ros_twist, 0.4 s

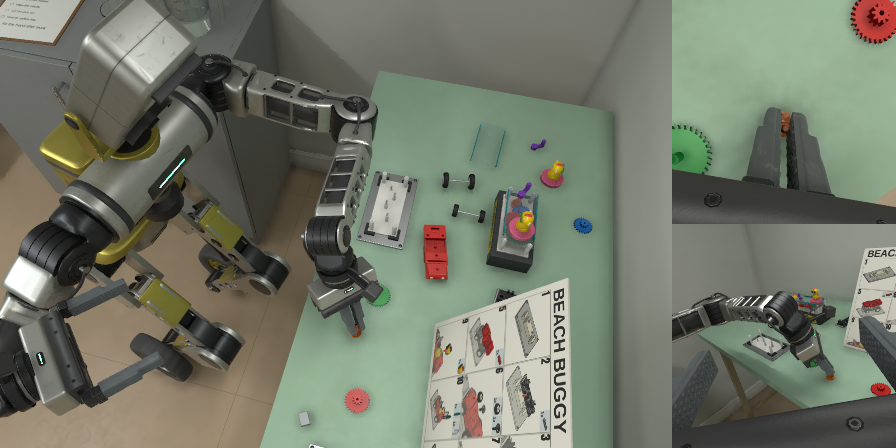R 307 -276 311, 48 87 -7, 87 -48 4, 110. L 514 -49 33, 37 -23 -90, -52 -86 0, 7. Base. Camera 659 -368 961, -26 45 -85, 88 48 -1

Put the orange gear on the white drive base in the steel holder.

right_twist: {linear: {x: 0.000, y: 0.000, z: 0.000}, angular: {x: 0.00, y: 0.00, z: 0.00}}
right_gripper: {position: 0.110}
left_twist: {linear: {x: 0.001, y: 0.000, z: 0.070}, angular: {x: 0.00, y: 0.00, z: 0.00}}
left_gripper: {position: 0.000}
cmd_vel: {linear: {x: 0.000, y: 0.000}, angular: {z: 0.000}}
